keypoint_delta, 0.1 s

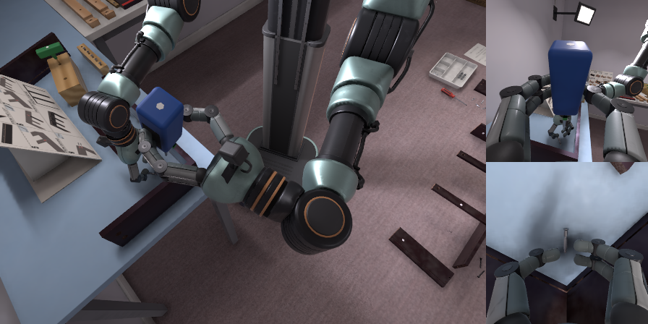R -298 626 344, 0 100 0, 11 0 99, 18, tips 0 -18 130, 12 17 131, -12 17 131. L -125 284 219, -83 -17 54, 55 -6 83, 35, tips 0 26 145, 12 -26 146, -12 -26 146. Base. Camera 1513, -5 87 49, 100 6 0

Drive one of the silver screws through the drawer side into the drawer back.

R501518498501500505501500496t500500500i500500500m500500500 L500499500492502488508500513t500460479i500531487m500532487 B500500500
